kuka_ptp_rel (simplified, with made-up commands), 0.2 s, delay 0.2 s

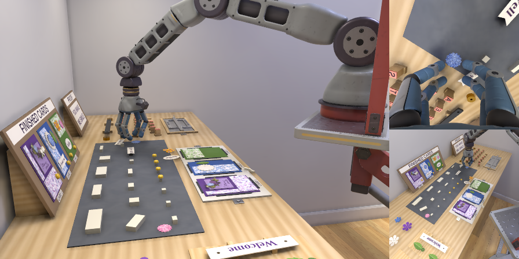R joints -8 68 61 -1 49 -71, 968 99 25, 3 -1 -100, 18 98 0, 32, tips 18 -24 146, 18 24 146, -18 24 147, -18 -23 146. Torso joints 484. Base. Camera 142 1018 351, 50 -83 -24, -86 -52 0

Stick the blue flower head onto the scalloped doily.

PTP_REL {A1 0.00, A2 0.36, A3 -0.30, A4 0.00, A5 -0.06, A6 0.00}
GRIP(32.1)
